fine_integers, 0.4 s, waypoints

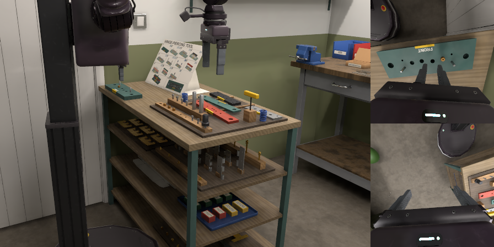R 338 -370 1157, 0 0 -100, 0 100 0, 110. L 192 704 902, 0 0 -100, -3 100 0, 26. Base. Camera -51 -1410 1361, 27 91 -33, 96 -28 1
33794,-36975,115670,2,-31397,6,11000,19206,70446,90188,-454,31398,27,2562,0,0,0

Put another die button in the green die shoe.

33869,-36975,115645,1,-31403,-17,11000,23227,59903,89952,10970,29454,-13,2862,20,-6,-1
